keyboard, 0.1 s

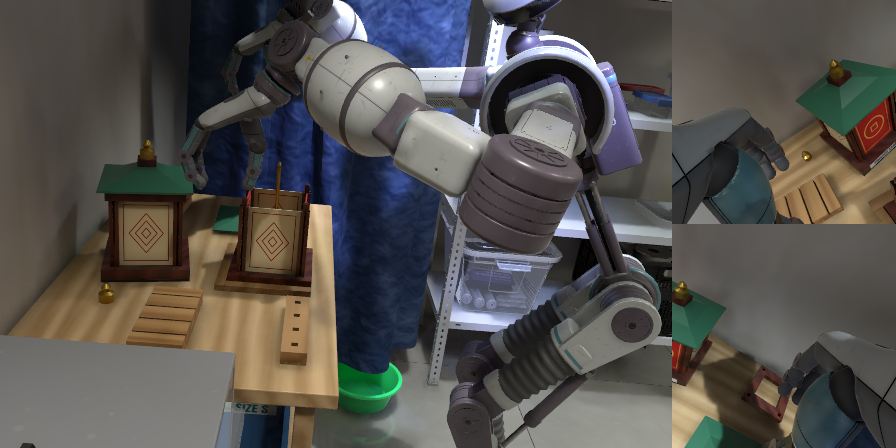R -168 279 1554, 0 100 0, -100 0 -2, 55, tips 21 20 153, 30 96 155, 6 96 155. L -158 348 1092, 0 100 0, 100 0 2, 59, tips 21 -18 153, 30 -98 154, 6 -98 154. Base. Camera 1410, 4 35 93, 100 -10 0

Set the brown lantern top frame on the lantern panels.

B 2 0 0.0
